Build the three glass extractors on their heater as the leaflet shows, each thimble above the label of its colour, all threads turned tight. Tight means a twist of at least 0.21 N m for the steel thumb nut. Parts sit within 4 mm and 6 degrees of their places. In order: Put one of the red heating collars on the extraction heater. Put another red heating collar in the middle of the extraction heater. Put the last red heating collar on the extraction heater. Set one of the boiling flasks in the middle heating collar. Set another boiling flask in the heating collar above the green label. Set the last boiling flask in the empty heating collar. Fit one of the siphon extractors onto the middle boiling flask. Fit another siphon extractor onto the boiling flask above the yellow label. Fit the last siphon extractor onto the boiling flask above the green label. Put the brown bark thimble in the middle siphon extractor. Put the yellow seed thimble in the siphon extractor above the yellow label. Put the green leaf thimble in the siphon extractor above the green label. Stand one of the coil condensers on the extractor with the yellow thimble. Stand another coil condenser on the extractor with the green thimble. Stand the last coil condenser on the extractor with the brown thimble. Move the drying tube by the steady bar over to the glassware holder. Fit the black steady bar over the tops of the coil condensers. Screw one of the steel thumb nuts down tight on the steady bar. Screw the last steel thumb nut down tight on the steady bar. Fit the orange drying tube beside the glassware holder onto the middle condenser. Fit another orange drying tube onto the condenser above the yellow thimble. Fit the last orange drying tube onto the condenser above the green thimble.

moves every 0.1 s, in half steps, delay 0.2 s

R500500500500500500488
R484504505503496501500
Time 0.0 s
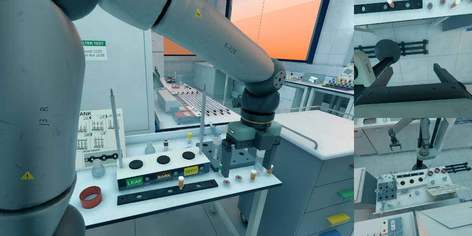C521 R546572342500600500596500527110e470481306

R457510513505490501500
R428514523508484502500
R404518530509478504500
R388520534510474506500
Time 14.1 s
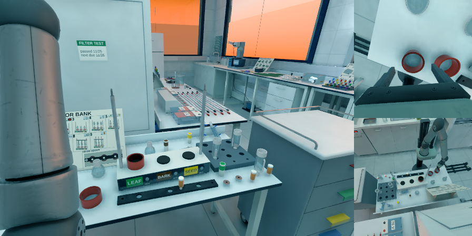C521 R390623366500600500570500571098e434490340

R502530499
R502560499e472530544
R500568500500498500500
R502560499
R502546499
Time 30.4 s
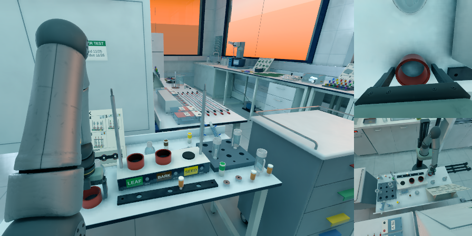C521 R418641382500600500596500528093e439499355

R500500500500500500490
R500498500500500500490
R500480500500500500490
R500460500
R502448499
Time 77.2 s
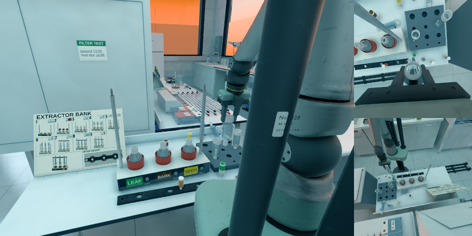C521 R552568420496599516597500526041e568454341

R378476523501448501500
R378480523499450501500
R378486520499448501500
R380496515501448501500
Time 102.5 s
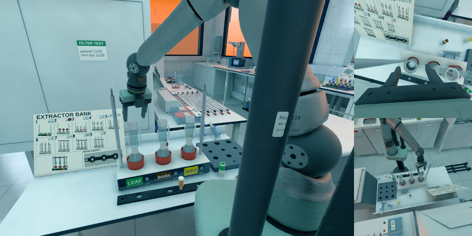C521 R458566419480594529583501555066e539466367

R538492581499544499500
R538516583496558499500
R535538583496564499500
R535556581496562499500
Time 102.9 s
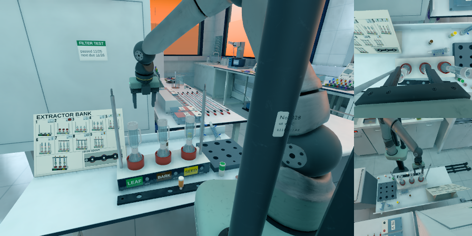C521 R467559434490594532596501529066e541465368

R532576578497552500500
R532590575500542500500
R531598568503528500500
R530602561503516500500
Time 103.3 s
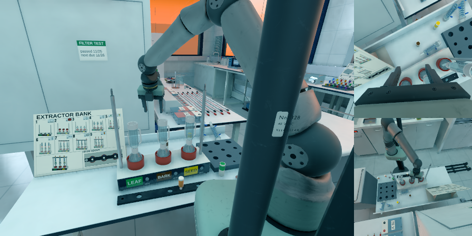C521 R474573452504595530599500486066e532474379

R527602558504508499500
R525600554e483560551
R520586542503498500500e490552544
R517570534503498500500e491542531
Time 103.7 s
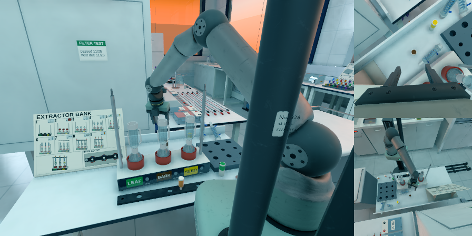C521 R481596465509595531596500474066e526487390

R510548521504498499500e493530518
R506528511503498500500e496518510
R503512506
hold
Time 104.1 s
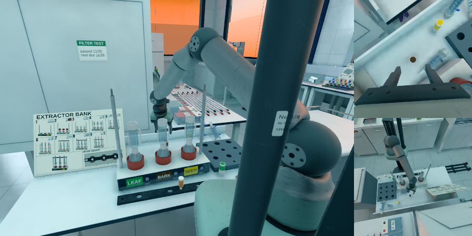C521 R484610472509594533597500475066e523497398

hold
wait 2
R501528510500500500483
R504556521
R507566524
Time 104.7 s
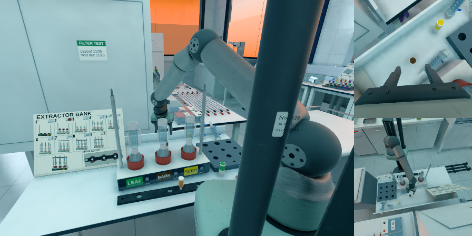C521 R484611472508594533597500475066e523498398

R506556520
R503542514
R501528510
R501514504
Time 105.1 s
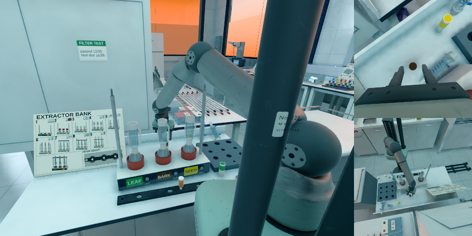C521 R485623477509594533597500475049e521508403

hold
hold
hold
R500498500500500500460
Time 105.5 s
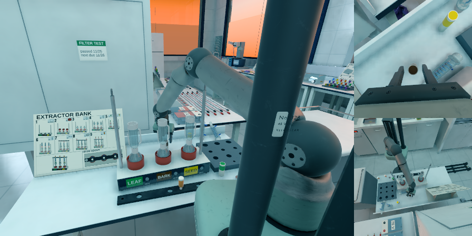C521 R485627478508594533597500475049e521511405

R500500500500500500460
R500500500500500500460
R500500500500500500490
R500490500500500500490
R500470500500500500490
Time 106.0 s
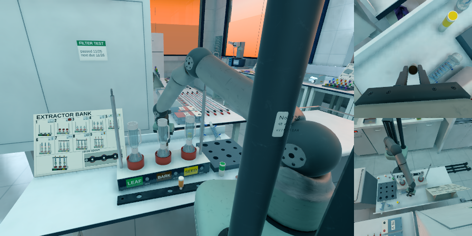C521 R485627478508594533597500475026e521511405

R500450500
R500440497
R499426490500498500500
R494406477
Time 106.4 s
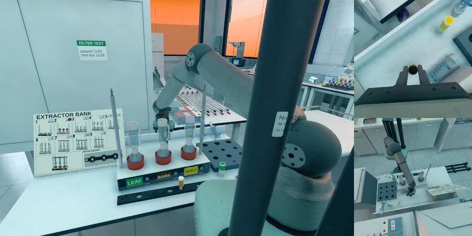C521 R485621478508594533597500475026e522507403

R492392460499498499500
R489388452499496499500
R489388449500496500500e531426449
R490386448
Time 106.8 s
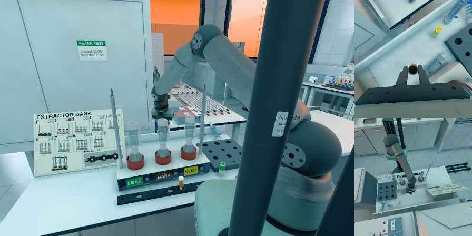C521 R484601473508594533597500477026e526493396

R493386450
R493384453
R496394453499504499500
R503408446
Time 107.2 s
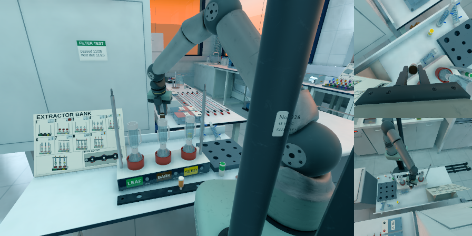C521 R482575462507594534598501478026e533478384

R509432432499504499500
R513454414
R513476408
R514494418
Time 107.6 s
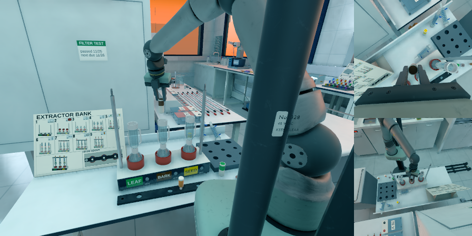C521 R483555450508594533597500476026e539467371

R511504438
R506510460
R503510480
hold
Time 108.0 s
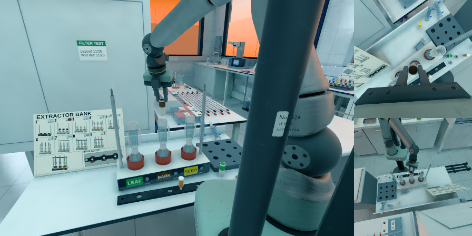C521 R486553432508594533597500476026e545461360

hold
R500500500
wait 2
R499510499
R499520499499500501500
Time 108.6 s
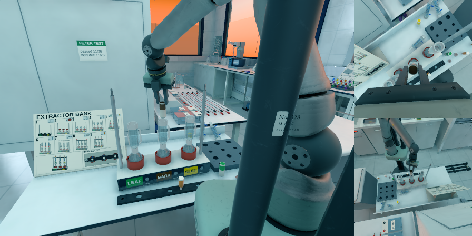C521 R486554429509594533597500476026e545460359

R499526499
R500528500
R500534500
R500540500
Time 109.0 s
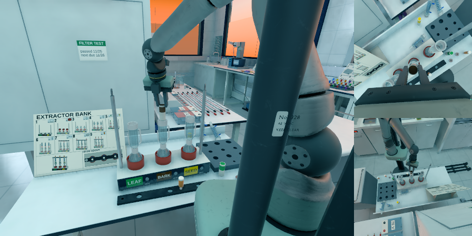C521 R486558429508594532597500476026e544461360

R500544500
R500542500
R500530500
R500520500
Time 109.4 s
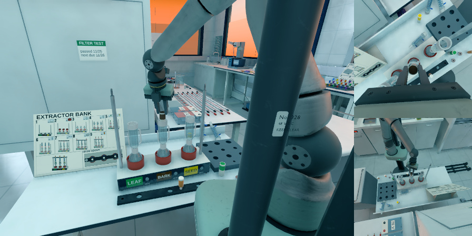C521 R486566429508594532597500476026e541463362

hold
R500502500
hold
hold
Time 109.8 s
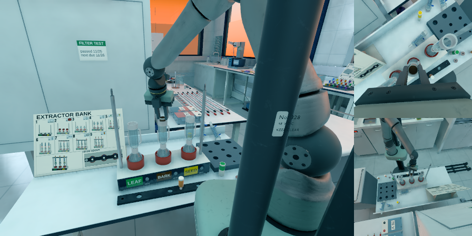C521 R486571429508594532597500476026e539464364

R500500500501500501523
hold
R500500500500500500500
R500500500
hold
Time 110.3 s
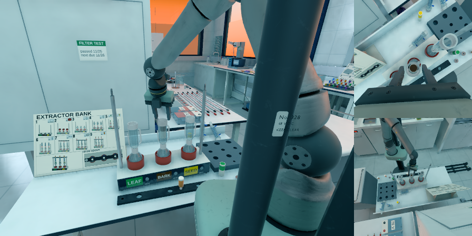C521 R486571429507594533597501476049e540464364

hold
R499472493500498500500
R500444486501496499500
R513420487503486500500
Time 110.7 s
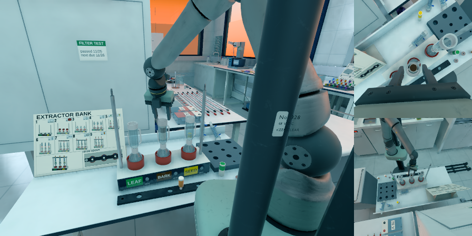C521 R486571429508594533597500476049e540464364

R524410496503472500500
R541418513504460499500
R551436531506452500500
R559460559506448500500
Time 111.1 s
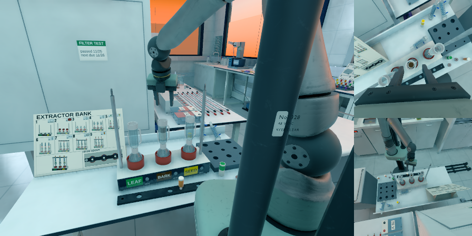C521 R490552427502593536600501492049e549459355

R562478582506446500500
R559496596503446500500
R555508600503450500500
R554520602503454500500
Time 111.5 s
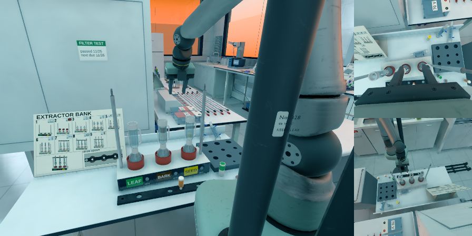C521 R503545442487592537595501531049e559456351

R549530600504458501500
R548544596504462501500
R544560589506466503500
R537576579506472506500
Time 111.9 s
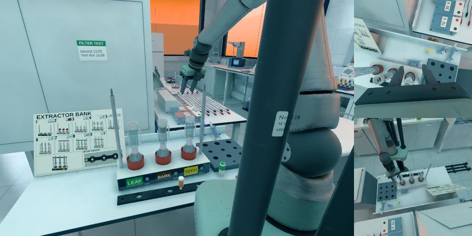C521 R514550464475591533580500561049e562460366

R531586571507478507500
R525596559507484507500
R521604552507488507500
R516608544507492507500
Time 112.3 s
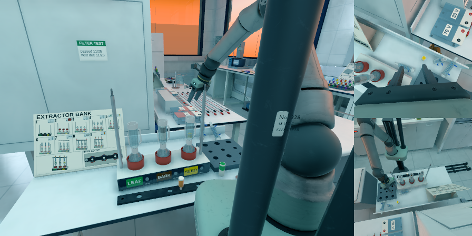C521 R522567481465589530566501575049e569470387

R513610538508494508500
R511610534508496508500
R513606533507496507500
R507590527506498506500
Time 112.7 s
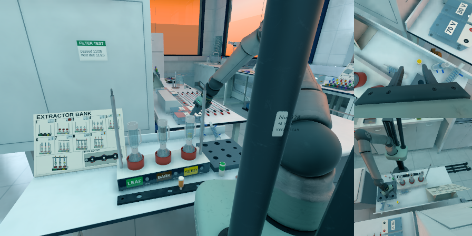C521 R527594492457584533561501579049e581490407

R506572520506498506500
R501548513
R503528508501500501500
R500512503501500501500
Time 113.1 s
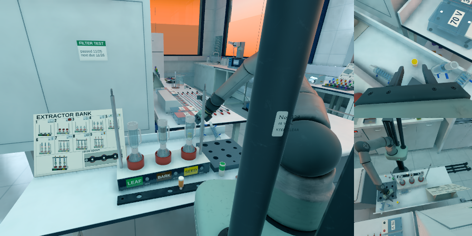C521 R528610496453581535560500580049e586502414

R500504500
hold
hold
hold
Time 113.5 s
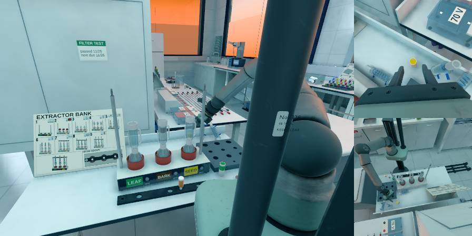C521 R528612497453581535560500580049e588506416

hold
R487524510
R473548518
R467556524
R472548523
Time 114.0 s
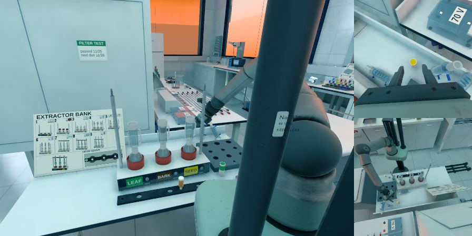C521 R527614498453581535560500580049e587508417

R480538517
R487526510
R493510504
hold
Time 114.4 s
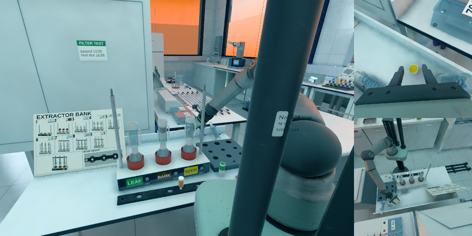C521 R521626503453581535560500580049e581519422

R500500500
hold
R500500500500500500460
R500500500500500500460
R500500500500500500466
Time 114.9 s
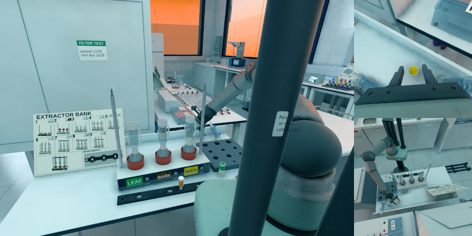C521 R520626503453581535560500580048e581520423

hold
R500496500
R500480500
R500460500
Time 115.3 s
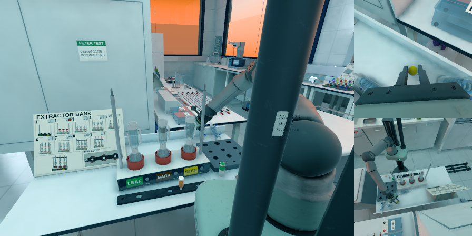C521 R520626503453581535560500580026e581520423

R500446500
R499436499
R493414496500506500500
R487394490500512500500
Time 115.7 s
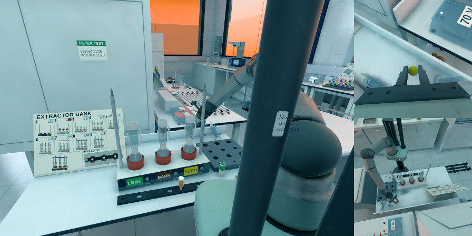C521 R520617503453581535560500580026e580514420

R482384487500514500500
R477382486499518499500
R476382484499520499500
R476382482500520500500
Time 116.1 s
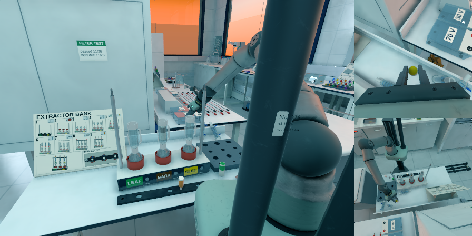C521 R517594501456581540567500574026e576497412

R480382480500522500500
R480382475500524500500
R484386465500524500500
R490390456499526499500
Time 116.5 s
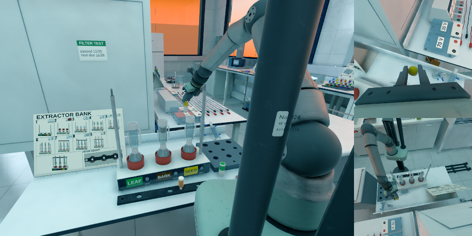C521 R512567497463581546579500562026e564479397

R499398442499530499500
R506408426500534500500
R517430410500534500500
R523452398499532499500
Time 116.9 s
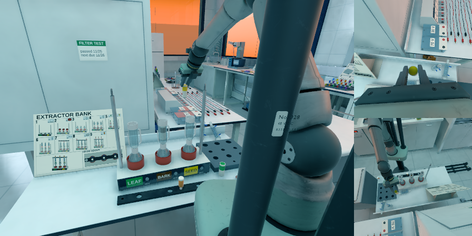C521 R511543485474581553590500543026e556466377

R521484391499524499500
R518514388499516499500
R511546395499506499500
R504566408499496499500
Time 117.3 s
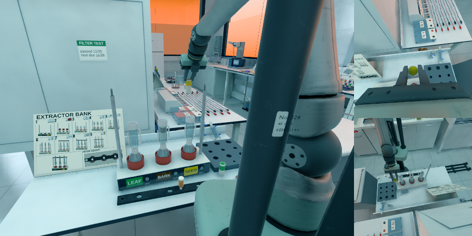C521 R515535462486581557597501524026e557457354

R501568428499492499500
R501558445500492500500
R500544463500494500500
R499528482
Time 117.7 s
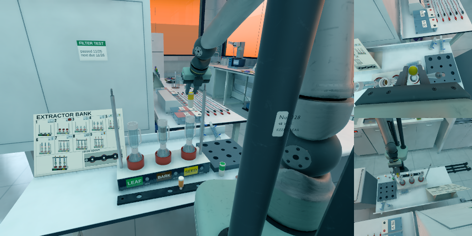C521 R516549443484581557597500526026e563454343

R499514493
hold
hold
hold
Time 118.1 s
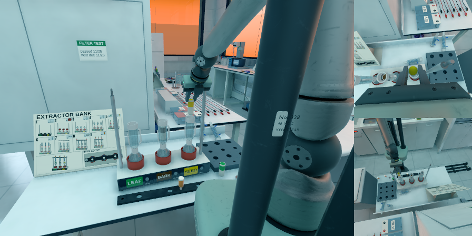C521 R516553440484581557596500527026e563454343

hold
R500510500
R500522500
R501526501
R500528500
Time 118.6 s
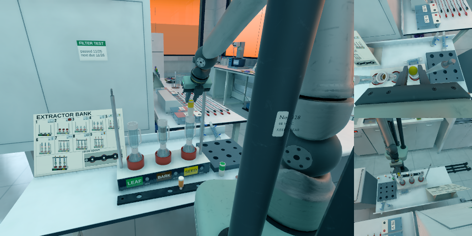C521 R516555440484581557596500527026e563454343

R499534499
R499540499
R501544501
R500542500
